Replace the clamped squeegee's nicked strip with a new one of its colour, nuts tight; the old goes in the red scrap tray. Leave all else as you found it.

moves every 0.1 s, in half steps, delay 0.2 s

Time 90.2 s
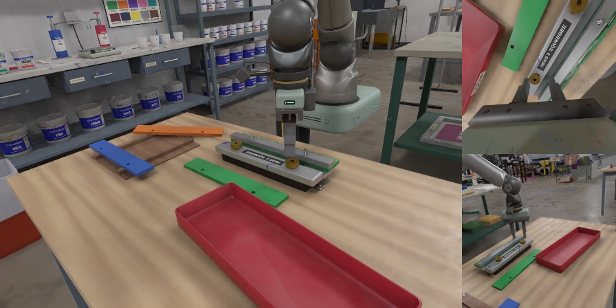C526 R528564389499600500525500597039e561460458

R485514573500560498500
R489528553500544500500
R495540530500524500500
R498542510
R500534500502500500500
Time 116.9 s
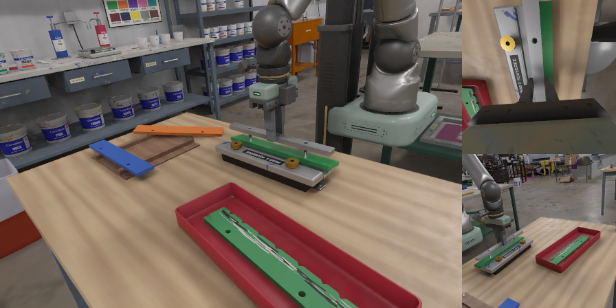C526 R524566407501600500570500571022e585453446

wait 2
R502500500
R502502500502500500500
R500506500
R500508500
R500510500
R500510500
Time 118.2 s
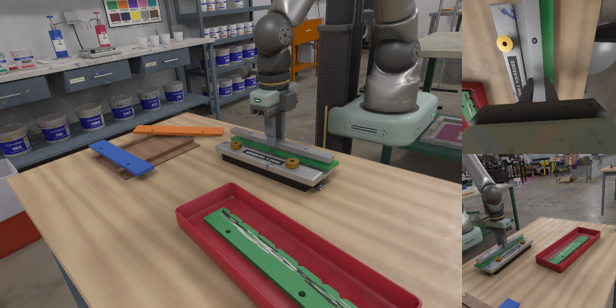C526 R524570407500600501570499571022e584455445

R500510500
R500508500
R500506500
hold
hold
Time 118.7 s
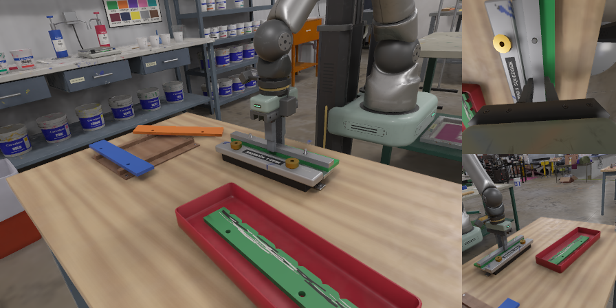C526 R524573407500600500570499571022e582455444

R500498500500500500500
hold
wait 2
R500500500500500500510
R500502500
hold
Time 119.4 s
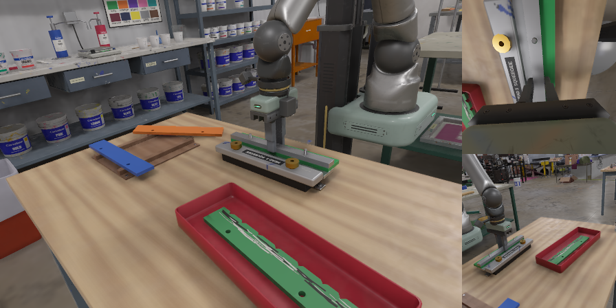C526 R524573407501600500570500571022e582455444

hold
R500500500500500502500
hold
hold
R500472500
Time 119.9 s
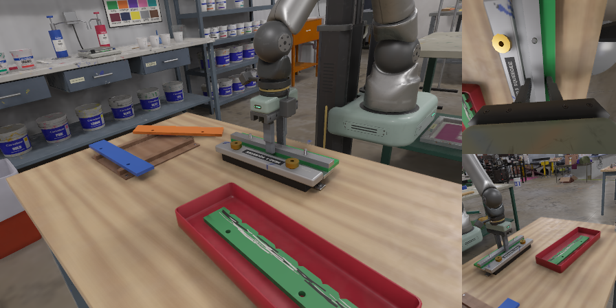C526 R524573407500600500570500571032e582455444

R496446501500494500500
R473446505500468500500
R445466511502440498510
R424484517502418500500
R418498518500408500500
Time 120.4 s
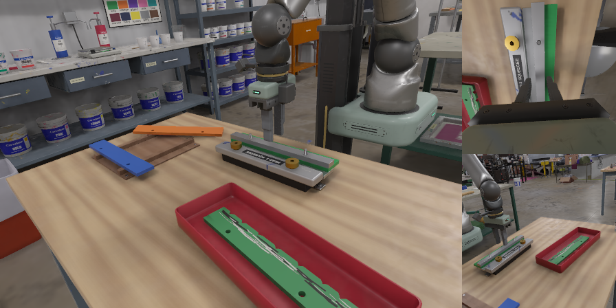C526 R522565408500600500563500578032e584453447

R426504515500418500500
R445502511500438500500
R470500507500466500500
R489502502498488500500
hold
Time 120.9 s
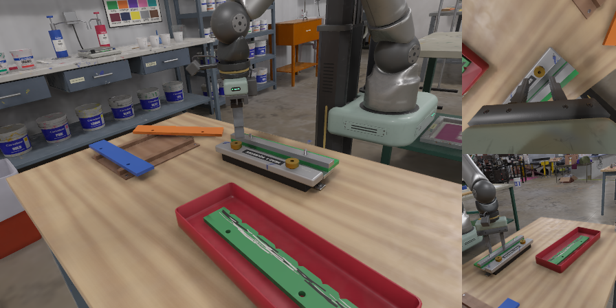C526 R503563412500600501495499600042e571460450

hold
hold
R500516500
R500532500
R500538500
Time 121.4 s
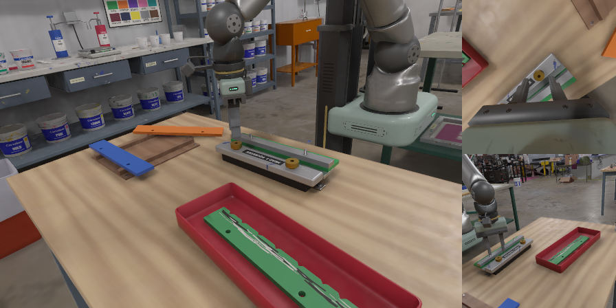C526 R501563412500600500489500599042e570460450

R502534500
R500522500
R500510500
hold
hold
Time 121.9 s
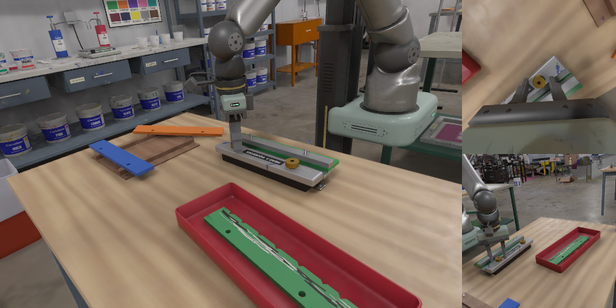C526 R501571412500600500489500599042e567463449

R500500500500500500460
R500500500500500500460
R500502500500500500460
R500502500500500500490
R500502500500500500490
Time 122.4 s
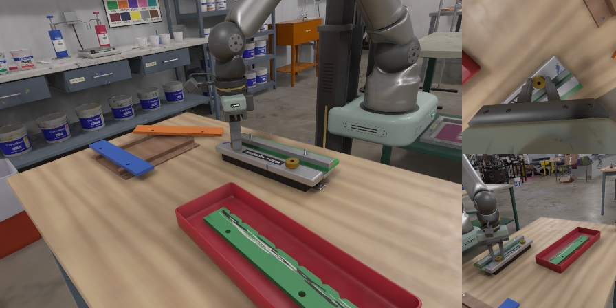C526 R501572412500600500489500599026e567463449

R500502500500500500490
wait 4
R500478500
R504456503
R521458520
R540476540
R543494542
R534510535
